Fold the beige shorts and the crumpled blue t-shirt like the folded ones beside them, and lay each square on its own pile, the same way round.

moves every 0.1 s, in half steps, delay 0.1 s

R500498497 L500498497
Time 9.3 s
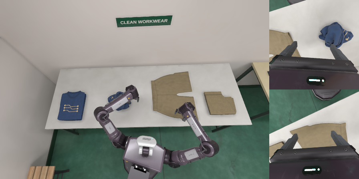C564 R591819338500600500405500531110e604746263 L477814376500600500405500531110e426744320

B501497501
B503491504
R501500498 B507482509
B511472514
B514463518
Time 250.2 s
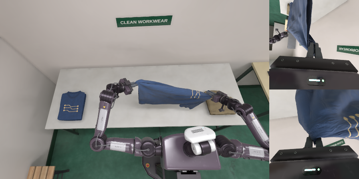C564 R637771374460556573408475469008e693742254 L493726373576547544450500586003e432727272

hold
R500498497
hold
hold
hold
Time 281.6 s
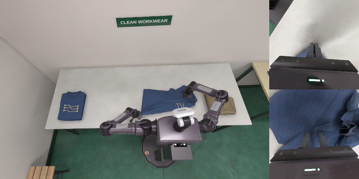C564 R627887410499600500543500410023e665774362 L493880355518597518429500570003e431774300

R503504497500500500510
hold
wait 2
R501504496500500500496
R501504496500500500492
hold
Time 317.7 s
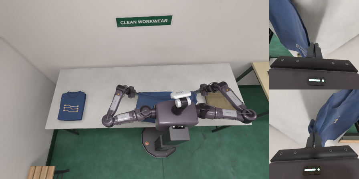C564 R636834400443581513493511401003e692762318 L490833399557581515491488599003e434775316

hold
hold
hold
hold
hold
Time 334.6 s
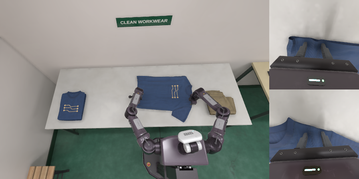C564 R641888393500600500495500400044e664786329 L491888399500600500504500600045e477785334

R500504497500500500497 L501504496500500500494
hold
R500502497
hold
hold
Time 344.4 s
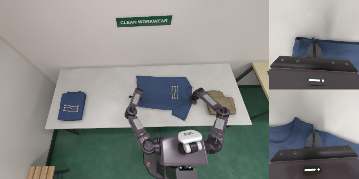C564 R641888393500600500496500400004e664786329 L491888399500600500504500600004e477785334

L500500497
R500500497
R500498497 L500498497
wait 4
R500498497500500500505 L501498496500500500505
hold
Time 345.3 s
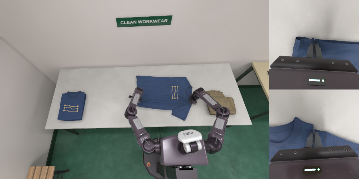C564 R641887393500600500496500400004e664786329 L491887400500600500504500600004e476785334

hold
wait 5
R500500497500500500495 L498500496500500500495
hold
L500498497
L500498497
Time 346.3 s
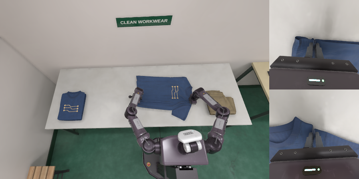C564 R641887393500600500496500400009e664786330 L491887399500600500504500600008e476785334

hold
hold
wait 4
R500494497 L500494497503500500500
R501488498503500500500 L500488497
R502476501506500502500 L497476500504500498500
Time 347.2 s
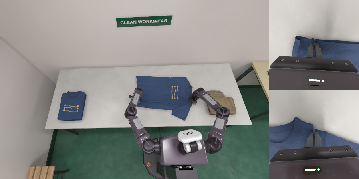C564 R641887393500600500496500400004e664786329 L491887400500600501504499600004e476784333

R500464506507500504500 L499466502505500497500
R502454510507500504500 L499454504507498495500
R501448511507500504500 L501446508510498495500
R500442516510500503500 L498444511510500495500
R500440518510500503500 L498440514510500495500
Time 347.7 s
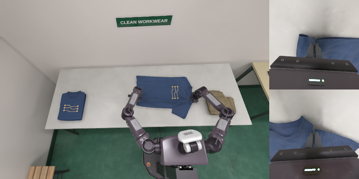C564 R641877396497600506496506400004e669781326 L491877401503600507503493600004e469779330

R500440521510500503500 L500440516510498495500
R502442523512500505500 L501442517510498495500
R500444524512500505500 L500444518512498495500
R499444526513500503500 L499446520514498496500
R499446528516500503500 L499446523517498496500
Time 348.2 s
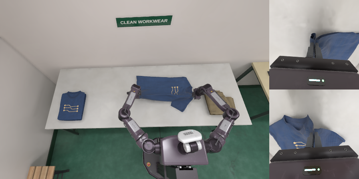C564 R641861402493598517496517401004e673776323 L491861407508598516502483599004e463773326

R500446531519502503500 L499446526517496496500
R500448534520502504500e505484497 L499446528520496496500e495482493
R499448538520502504500 L500448531520496496500
R500448540519502503500 L501450533520496496500
R499450541520500501500 L500450534521496497500
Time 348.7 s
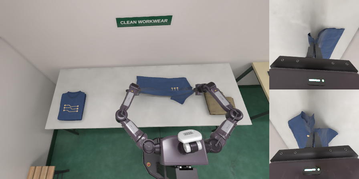C564 R641847412490594533494533406004e676772321 L491847415511594533498467594004e459769322

R499450544521500503500 L499450538520496499500
R501452545520502504500 L500450540518496497500
R501452548519502503500 L500452543520496496500
R500452550519502503500 L499454544521496497500
R500456550519502503500 L499456541518496497500
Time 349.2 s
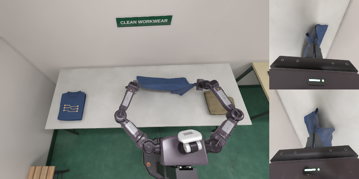C564 R641833426488586550492549413004e676770321 L491833427512586550493451587003e458767321

R499460547519500503500 L499460538517498496500
R499466538516500503500 L500466534515498497500
R500472531513502500500 L499474528514496499500
R500480524510502501500 L501480520510498498500
R498486517507500501500 L500486513507500498500
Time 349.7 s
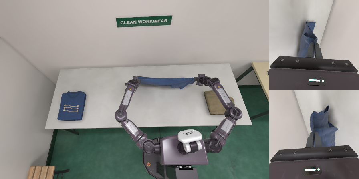C564 R641824438487577562490561421004e673769323 L491824438512577562489439578003e459767322

R499492507 L498490506
L500496500
hold
hold
R501498496
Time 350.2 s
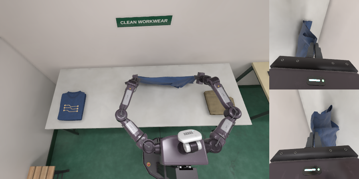C564 R641822441487576564489563423004e672769324 L491822440513575565489436576003e460767323

hold
hold
hold
hold
hold
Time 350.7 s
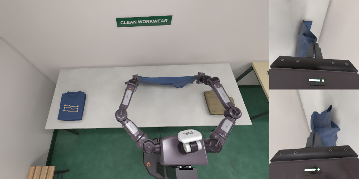C564 R641822441487576564489563423004e672769324 L491822440513575564489436576003e460767323

hold
hold
hold
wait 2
R501500493 L501500493
R499504489503500500500 L499504489502498501500
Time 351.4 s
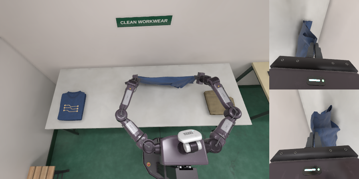C564 R641822441487576564489563423004e672769324 L491822440513575564489437576003e460767323

R500508484 L499506486
R502508483503500500500 L499508483502500501500
R500510482504500498500e507500495 L499510480504500501500
R500514479 L498514477e489504491
R501514474504502498500 L498516475503500503500
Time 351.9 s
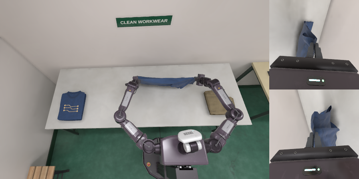C564 R641825438487574566490565425004e676770321 L491825437512574566489435575003e457768320

R501516472504502498500 L501514472505500504500
R500520469504500498500 L500520469506498502500
R502522467505500497500 L499522467506498502500
R502526464505500497500 L499524465506500502500
R501526462505500497500 L499526462506500502500
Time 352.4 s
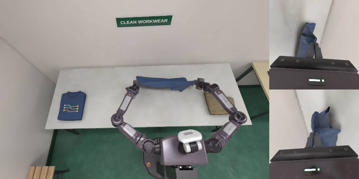C564 R641830430490572569491568427004e681772314 L491830429509572569490432573003e451770314

R501526459505500497500 L500526460506500502500
R500526460507502495500 L500526460505500504500
R501528462507502495500 L500526460505498504500
R501526462507500498500 L499526462506498502500
R501526462507500498500 L500526460506500502500
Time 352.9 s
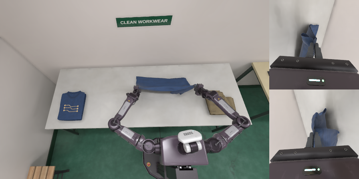C564 R642838420493569572493572431004e687776306 L490838419506569572492428569003e445774306

R501526459505500497500 L500526460506500502500
R501528459504500498500 L500528460505500504500
R501526462504500498500 L500526460505500504500
R500526460505500497500 L500526460505500504500
R500528460 L500526460506500502500
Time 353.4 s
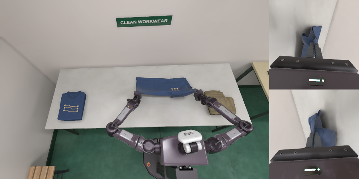C564 R642846409494565576494575434004e691778298 L490846408504566575494425566003e442777298

R500528460504500498500 L500528460504500501500e493502484
R500526460505500497500 L500528460503500503500
R501526462504500495500 L500526460505500504500
R501526462504500495500 L500528460506500502500
R501528459504500498500 L500528460
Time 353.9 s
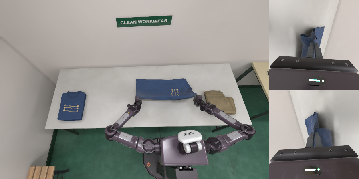C564 R642854399496563578497578437004e694780291 L491854398502563578496422563003e439778292

R500526460504500498500 L500526460503500503500
R500526460505500497500 L500524460505498504500
R500526460505500497500 L501524459505498504500
R501524459504500498500 L500526457505500504500
R501522459504500498500 L501524459506500502500
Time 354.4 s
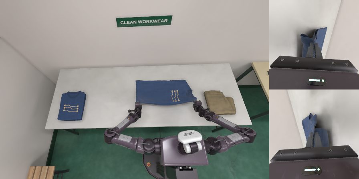C564 R642862388498560580499580440004e695782286 L491862387500560580497420560003e438780287

R500522457505500497500 L500522460506500502500
R500524457 L498524459
R501522459504500498500 L500522457
R502522457 L500520457503500500500
R501522456 L501522456
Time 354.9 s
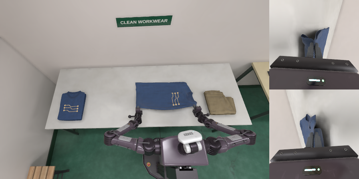C564 R642869377499557582500582443004e695783283 L491869376499558582499418558003e437783284

R499520455 L501522456
R499520455e499504504 L501520456502500501500
R500520457503502500500e499506504 L501518456504500501500
R501518459 L501520456e501518493
R502520454 L499520455
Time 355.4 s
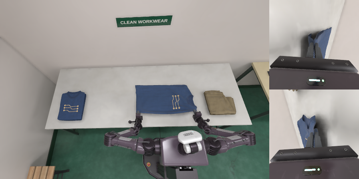C564 R642875365499556583500583444004e695785282 L491875364499556583499417556003e437785282

R500516457503500500500 L500518457
R500516460 L501514462
R499516465 L500514463502500501500e501514493
R499512467 L500512469503500500500
R501508472e499510492 L499510470
